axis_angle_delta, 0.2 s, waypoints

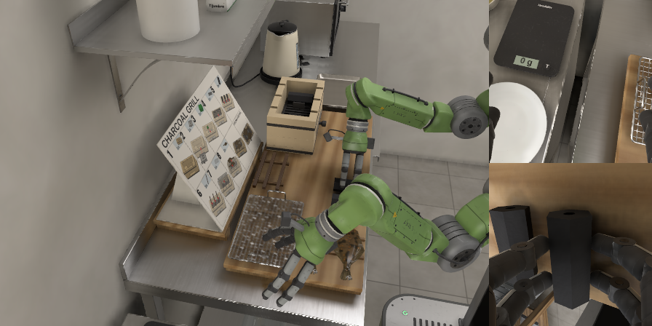R 433 -12 972, 0 48 -87, 1 -87 -48, 33, tips 18 -24 147, 18 25 147, -18 25 147, -18 -24 147. L 568 430 1087, 63 14 -77, 21 -98 0, 126, tips 18 74 147, 18 -74 147, -18 -74 147, -18 74 147. Base. Camera 459 1047 1866, 20 -75 -62, -97 -24 -2

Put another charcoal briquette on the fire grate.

right position: 0.0 0.0 0.0; gripper: 1.7; thumb: 0.0 0.3 -0.1; index: 0.0 -0.6 -0.2; middle: 0.0 -0.5 -0.2; ring: 0.0 0.5 -0.2
left position: 0.0 0.0 0.0; ring: 0.0 0.0 0.0
base: 0.0 0.0 0.0
